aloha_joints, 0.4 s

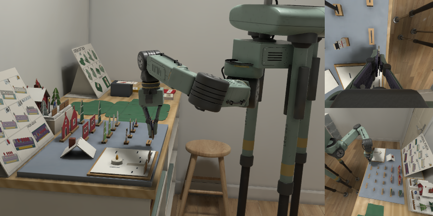R joints -53 97 75 136 -110 -97 28, 519 -79 87, -8 3 -100, -92 38 8, 2. Torso joints 618. Base. Camera 958 1400 516, -30 -93 -22, -96 29 5
[-0.933, 1.694, 1.312, 2.366, -1.919, -1.697, 0.487, 0.02, 0.618, 0.000, 0.000, 0.000]

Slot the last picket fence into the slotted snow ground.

[-1.154, 1.713, 1.367, 2.306, -1.893, -1.705, 0.775, 0.00, 0.619, 0.000, 0.000, 0.000]
